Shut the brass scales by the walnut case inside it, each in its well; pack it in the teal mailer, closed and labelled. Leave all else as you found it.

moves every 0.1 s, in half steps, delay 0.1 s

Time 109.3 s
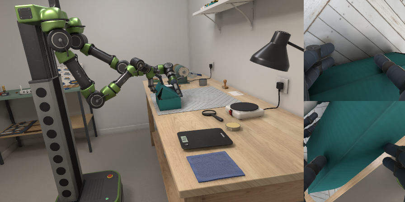C516 R507580611536592513443533425084t500449646i512550646m488550647e408576558 L542600619530589467486470406059t500539646i512463647m488462647e442543654

R530514504498500523500
R528512502499500525500
R519512501499500519500
R508512500i500497501 Lt500500499
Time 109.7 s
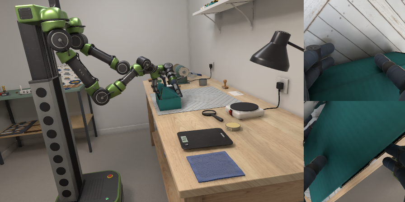C516 R511582612524596512439525424084t500449646i512551646m488550647e415573560 L542600619530589467486470406059t500539646i512463647m488462647e442543654

R498516499499498498500
R491518498501498489500
R485520498502498485500i500496500
R480518497
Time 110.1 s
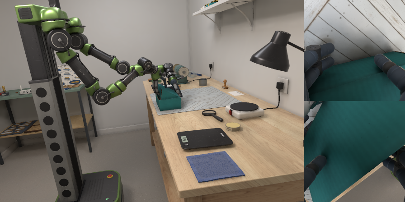C516 R511584612525596513440525424085t500449645i512551647m488550647e416572560 L542600619530589467486470406059t500538645i512463647m488462647e442543654

R476516497499500498500i500496500 L500498500
R474514497498500509500t500502500 L502496501
R473512500497498518500t500504500 L505492503t500501501
R473514500497498524500m500498500 L508488506
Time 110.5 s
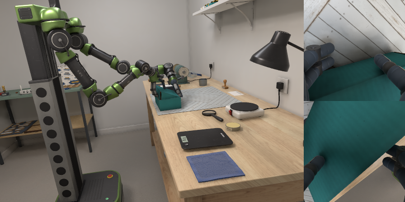C516 R507587611524596513439525425087t500446645i512550647m488550647e411574559 L543600619530589467486470406059t500539645i512463647m488462647e443542654

R477516498496498528500t500507500i500495500m500496500 L507480510498498499500
R483518499496498530500t500509501i500496500m500495500 L506468519497494497500t500499500
R487518498495500526500t500501501i500502500m500501500 L499458532495488491500
R489514499495500520500m500503500 L489452547495482489500
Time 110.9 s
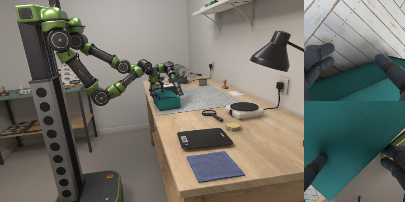C516 R504590611507599511437513424079t500450645i512546647m488547647e415572560 L545595622533588467488469406059t500539646i512463647m488462647e442544655

R491514498494500514500 L477448565492480488500
R496512499496500509500i500502500 L471442579492478488500
R498512501498500507500 L469442586493480490500
R498510501 L472450577493484492500
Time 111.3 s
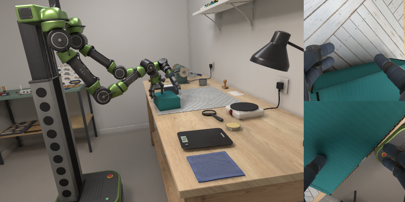C516 R503592611500600509436507424084t500448646i512550647m488550647e417571561 L541586635543584468498465406059t500538646i512463647m488462647e431555660

L483470549
L492488521
hold
hold
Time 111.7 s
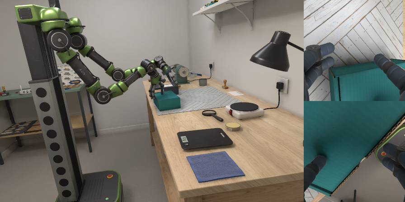C516 R503593611500600509435507424084t500448646i512550647m488550647e418571561 L539582641546583468501463407059t500538646i512463647m488462647e428557663

R498496499 L491490505510508491500t500497500i500503500m500503500
R498486499t500502500 L481482514521518479500t500489500i500511500m500511500
R498470501 L461480532538532466500t500488500i500512500m500512500
R501454498500498500500t500501500 L442482550552542456500t500489500i500511500m500512500
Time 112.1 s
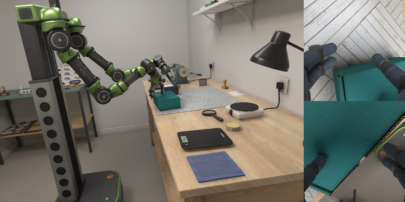C516 R503591611499600509436506424083t500450646i512550647m488550647e418571561 L537580644552581472489474404042t500530646i512471647m488470647e426560663

R513448486508496493500t500499500 L424488568561546453500t500493498i500506499m500506499
R528446473517494487500t500499500 L411494582564546454500t500497500i500503500m500503500
R541452461524492483500 L407502587565544458500t500493498i500505499m500506499
R546456457524492481500 L403506591566540462500t500486496i500511497m500511497
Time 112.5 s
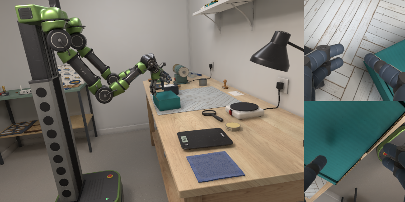C516 R507582608505598517439516423083t500449646i512550647m488550647e421570559 L523578658568571484461518410028t500522645i512477646m488477646e413568664

R551462454522492481500 L403510591569538465500t500501500i500500501m500500501
R551464454522492481500 L403514591570536467500t500506502i500497501m500496501
R551466454522492481500 L408518591574534468500
R551468454522492481500 L413522588580532466500
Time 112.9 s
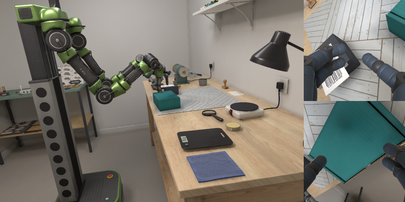C516 R515577601514595529445531423083t500449646i512550647m488550647e423570555 L509580672579561494452555432026t500522645i512479646m488479647e401574664

R553468453523492479500 L428524575584530467500
R549470454525492478500 L442524558585526469500
R537478464525492478500 L465520537572520477500
R522488477521494479500 L481516520558514483500
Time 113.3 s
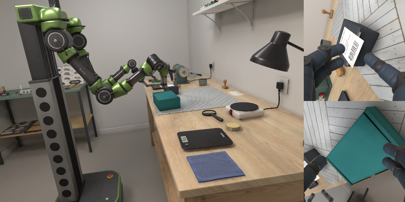C516 R525571594523587543454548426083t500449646i512550647m488550647e426569549 L497584685590544505458588476029t500523645i512478646m488477647e383580660

R509494489 L494508508535508490500
L497504503
hold
hold
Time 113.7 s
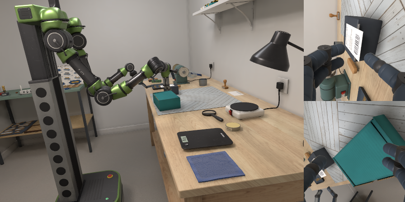C516 R527570592529582549459557429083t500449646i512550647m488550647e425569547 L496585687592538508462593497029t500523645i512478646m488477647e376581657

hold
L502508501500498492500t500496500i500504500m500504500
L508518506501498483500t500494498i500505499m500505499
L515532510502498472500t500497500i500503500m500503500
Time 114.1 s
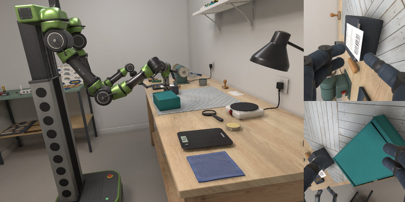C516 R527570592529582549459557429083t500449646i512550647m488550647e425569547 L496586687593535509465594496025t500522645i512480646m488479647e375581657

L522538512504500463500t500494498i500505499m500505499
L525542514503500460500t500487496i500510497m500510497
L525540516505498459500t500498500i500502500m500502500
L529532513503498468500t500506502i500496501m500497501
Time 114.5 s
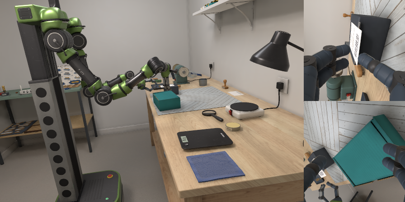C516 R527570592529582549459557429083t500449646i512550647m488550647e425569547 L501593689599512510488599498007t500511642i512488645m488487645e368582654

L534520509502498479500i500494502
L540510507500500487500
L539506505502500493500
L532504503501500496500
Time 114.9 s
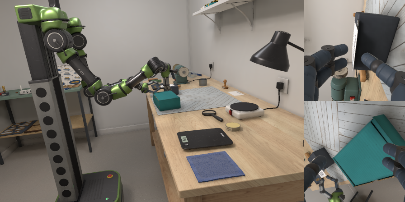C516 R527570592529582549459557429083t500449646i512550647m488550647e425569547 L508596691599501510499600500020t500520645i512482646m488482646e372582656

L524500503
hold
L504496501
hold
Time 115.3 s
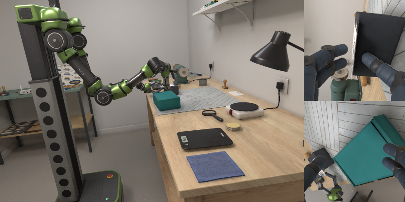C516 R527570592529582549459557429083t500449646i512550647m488550647e425569547 L512596691599500510500600500021t500520645i512482647m488482646e374581657

hold
Lt500496500i500505500m500504500
hold
Lt500496500i500505500m500504500
Lt500496500i500505500m500504500
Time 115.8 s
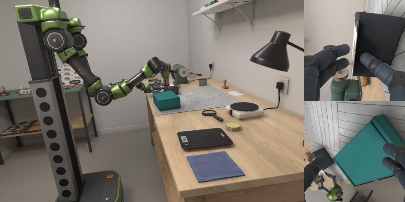C516 R527570592529582549459557429083t500449646i512550647m488550647e425569547 L512596691599501510499600500013t500516645i512486647m488486646e375581657

Lt500496500i500505500m500504500
Lt500496500i500505500m500504500
Lt500496500i500505500m500504500
Lt500496500i500505500m500504500
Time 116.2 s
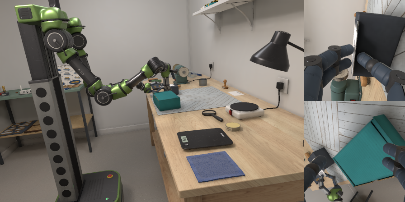C516 R527570592529582549459557429083t500449646i512550647m488550647e425569547 L512596691599501510499600500004t500512645i512491647m488489646e375581657

Lt500496500i500504500m500504500
Lt500496500i500500499m500505500
Lt500499500i500502499m500501500
Lt500498499i500504498m500502499
hold
Lt500497499i500505499m500503499
hold
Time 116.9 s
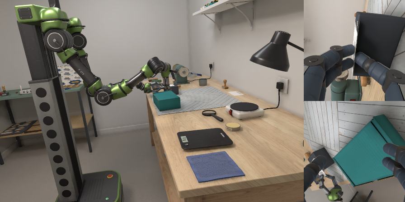C516 R527570592529582549459557429083t500449646i512550647m488550647e425569547 L511596691599500510500600500000t500508645i512493647m488493647e375581657

hold
L498490499501500502500
L498480499500500506500
L496462499499500511500
L496446499498500513500m500502499
L493424498498500515500
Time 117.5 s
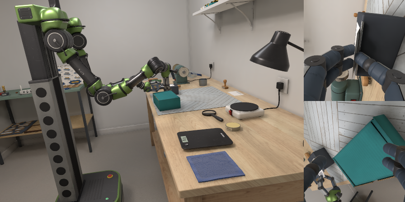C516 R527570592529582549459557429083t500449646i512550647m488550647e425569547 L512594691599504510496600499000t500509646i512494647m488493647e375581657

L494406493499500517500
L495404468499500517500
L495418439498498515500
L495446404499498511500
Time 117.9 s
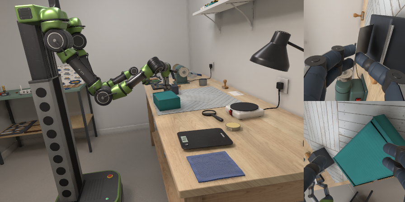C516 R527570592529582549459557429083t500449646i512550647m488550647e425569547 L511579690598514510486599498000t500509646i512494647m488493647e380581658

L493472383498498509500
L494488371499498504500
L495494368499496504500
L495496368
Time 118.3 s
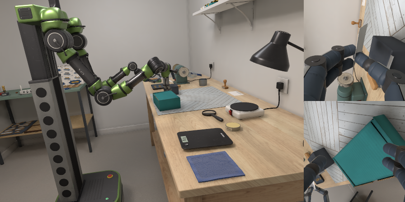C516 R527570592529582549459557429083t500449646i512550647m488550647e425569547 L510573671597520512480598497000t500509646i512494647m488493647e381581655

L495498368499498504500
L495498368499498504500
L495498368499498504500
L495496368499498504500
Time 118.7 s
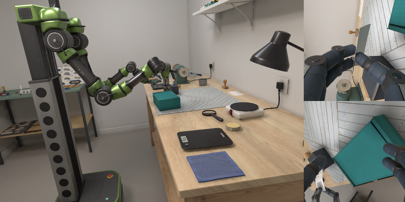C516 R527570592529582549459557429083t500449646i512550647m488550647e425569547 L509572648596522514478597497000t500509646i512494647m488493647e382580651

L495496368499496504500
L496500370499496504500
L496508378500498506500
L497524411498500513500
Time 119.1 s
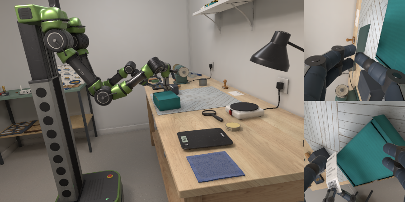C516 R527570592529582549459557429083t500449646i512550647m488550647e425569547 L509572625595525517475597496000t500509646i512494647m488493647e387579645

R499500502 L500538448496500522500
R505504517500496500500 L496546478495500524500
R512508534500492500500 L492546494495500520500
R520510546500490500500 L485542500496500516500
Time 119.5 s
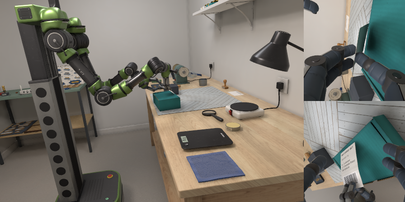C516 R527570592528582550459557429083t500449646i512550647m488550647e425569547 L509578612592535517465594494000t500509646i512494647m488493647e393577640

R521512550500490500500 L484538501497500511500
R521512550500492500500 L483530499498500509500
R518512547499492498500 L487524500
R511508532
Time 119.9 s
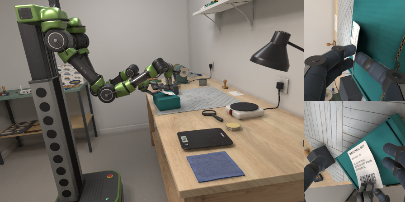C516 R532573602525582551464557426083t500449646i512550647m488550647e431565551 L506586612589543516458590492000t500509646i512494647m488493647e392577641

hold
hold
hold
R491504534
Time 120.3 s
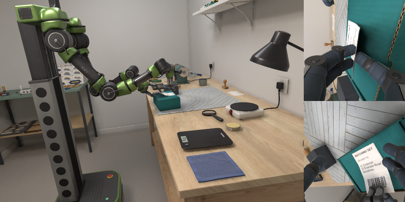C516 R533574604524582551465557426083t500449646i512550647m488550647e431565551 L506587612589544516457590492000t500509646i512494647m488493647e391577641

R486512567
R482520589500498500500
R481526585
R485532569
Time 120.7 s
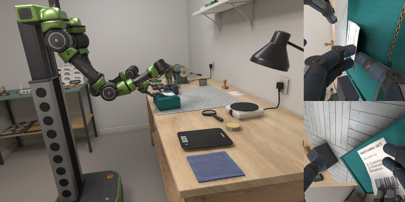C516 R532576613524582552466557425083t500449646i512550647m488550647e431565555 L506587612589544516457590492000t500509646i512494647m488493647e391577641

R488536551
R492536529
R494534516
R497530505
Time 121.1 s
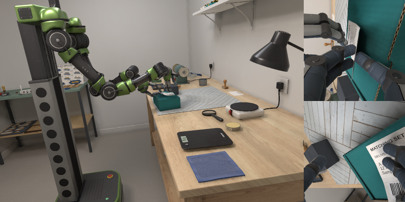C516 R530582623524582552466557425083t500449646i512550647m488550647e429566558 L506587612589544516457590492000t500509646i512494647m488493647e391577641

R497524503
R498518501
Lt500496498i500504498m500501500
R499514502i500504501
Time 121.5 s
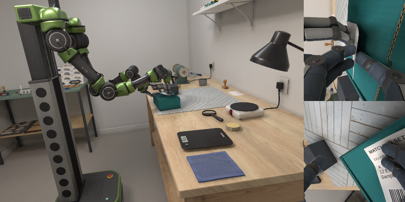C516 R529585624524582551466557425081t500449646i512547646m488547646e428566558 L505587612589543516457590492000t500509646i512494647m488493646e391577641

Ri500505501m500504501
Ri500506501m500505501
Ri500507501 Lt500497499i500503499
R499512502m500507501 L498498499t500499500i500501500m500501500
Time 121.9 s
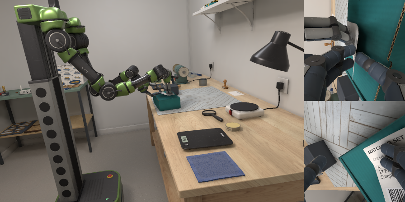C516 R529585624524583551465556425080t500449646i512546646m488547646e428566559 L506587612589543516457590492000t500508645i512494647m488493647e391577641

R499510502i500508500m500507500 Lt500501500i500499500m500499500
Ri500509500m500507500 Lt500502500i500498500m500497500
R499512502i500509500m500508500 L498496501t500503500i500496500m500496500
Ri500509500 Lt500504500i500495500m500495500
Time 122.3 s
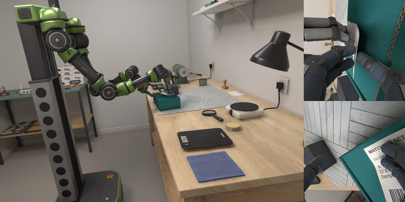C516 R529585624524583551466556425081t500449646i512547647m488548647e429566559 L505587612589544516457590492000t500510646i512493647m488492647e391577641

Ri500509500m500508500 L496496499t500508500i500491500m500493500
Ri500510500 Lt500508499
Rm500509500 L494500500t500506499
Ri500511500 L494500500t500503498i500498499
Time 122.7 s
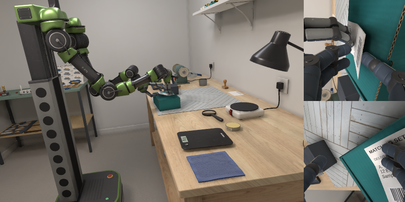C516 R529585624524583551466556425082t500449646i512548647m488548647e429566559 L505587612589543516457590492016t500519646i512486647m488486647e391577641

L491498498t500500498
L491498498
Rm500509499 L489498499t500497499
Ri500511499 Lt500496499
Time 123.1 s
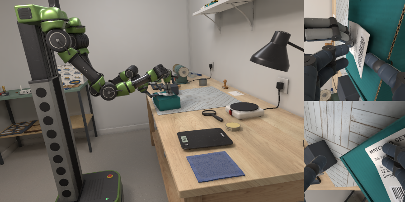C516 R530585624524583551465556425083t500449646i512549647m488549647e429566559 L505587612589543516458590492021t500523645i512484646m488484647e391577641

L489498499t500495499
hold
Ri500512499 L491500498t500496499
L491500498
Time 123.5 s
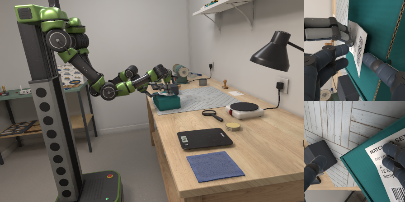C516 R530585624524583551465556425083t500449646i512549646m488550647e428566559 L505587612589543516458590492019t500520645i512484646m488484647e391578641

Lt500497499
L491498498
hold
hold
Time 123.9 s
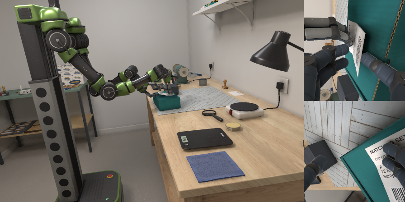C516 R530585624524583551466556425083t500449646i512549646m488550646e428566559 L504587612589543516457590492017t500518645i512484646m488484647e390578641

Ri500512500m500509500
L494500500t500499501
R498514499502500501500i500513500 Lt500500501
Ri500513499m500509499
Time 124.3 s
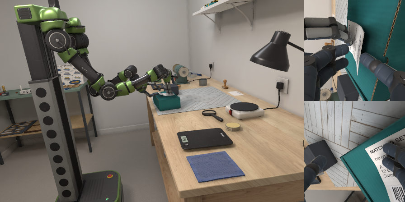C516 R529584624525582551466557425083t500449646i512549647m488550647e429566559 L503587612589543516457590492015t500516645i512484646m488484647e390578641

hold
Rm500509499 L498500499
hold
hold
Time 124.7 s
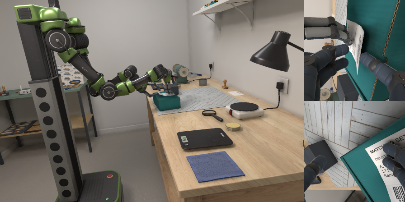C516 R530584624524583551466557425084t500449646i512549647m488550647e429566559 L503587611589543516457590492016t500517645i512484646m488484647e390578641

hold
hold
Ri500513499
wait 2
Ri500514498
hold
L500500500
Rm500508499
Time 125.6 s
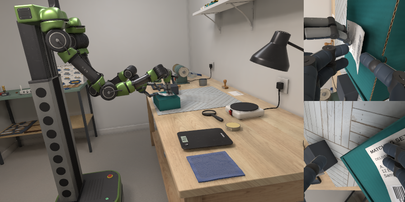C516 R530584624524582551466557425084t500449646i512550646m488551646e429566559 L503587611589544516457590492016t500517645i512484646m488484647e390578641

hold
L500500500
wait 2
R495504497i500514499 L466494491t500509500i500492500m500492500
R491496498 L435486484t500517500i500484500m500483500
R487490498m500507500 L421482485499500498500t500520500i500480500m500480500
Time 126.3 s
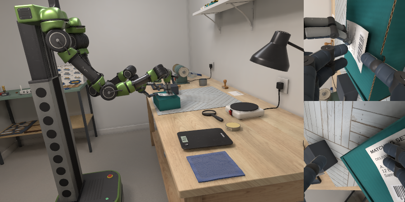C516 R530584624524582551466557425086t500449646i512551647m488553646e428566559 L498586610589544516457590492030t500525646i512477646m488477647e387579642

R478490496 L431478493501500496500
R462496492i500509499m500499500 L453478511502500491500
R449502490i500504499m500494500 L470476532502500487500t500503500
R456512492i500499500 L476476559502500485500
